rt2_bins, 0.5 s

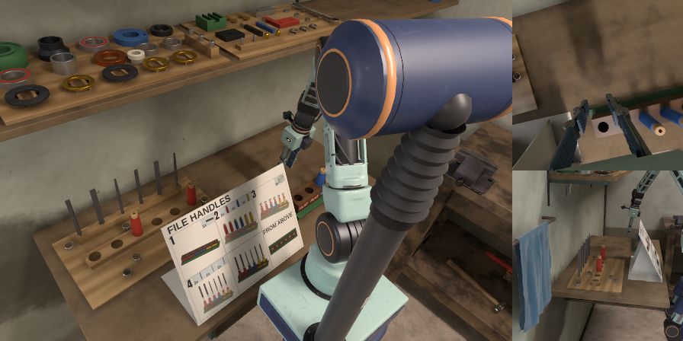R 463 -243 142, 17 2 -99, 11 -99 0, 41. Base. Camera -199 480 942, 57 -50 -65, -60 -80 9

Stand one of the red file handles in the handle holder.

0 147 220 142 127 128 128 165 128 128 128
